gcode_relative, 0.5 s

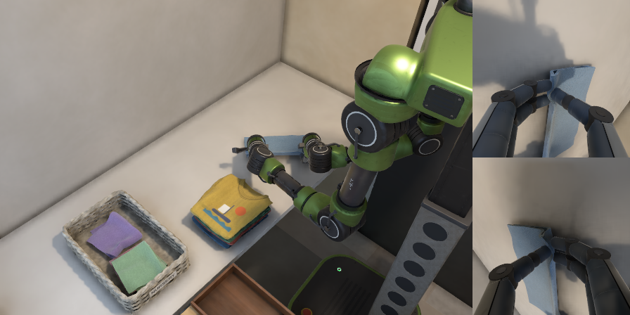R 412 -120 849, 38 -38 -84, -58 61 -54, 0, tips 0 -8 142, 12 8 144, -12 8 144. L 554 14 850, 36 -39 -84, 58 -62 54, 0, tips 0 8 142, 12 -7 144, -12 -8 144. Base. Camera -140 978 2050, 44 -54 -72, -77 -64 1

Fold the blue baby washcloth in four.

T1 G91 G1 X-2.6 Y2.1 Z2.8 A0.0 B0.0 C0.0 S8.4
T1 M100 (thumb) 0.0 -25.6 13.7
T1 M100 (index) 0.0 21.5 8.7
T1 M100 (middle) 0.0 20.6 8.7
T2 G91 G1 X-1.4 Y1.9 Z3.0 A0.0 B0.0 C0.0 S8.5
T2 M100 (thumb) 0.0 26.5 13.6
T2 M100 (index) 0.0 -20.6 8.8
T2 M100 (middle) 0.0 -21.5 8.6
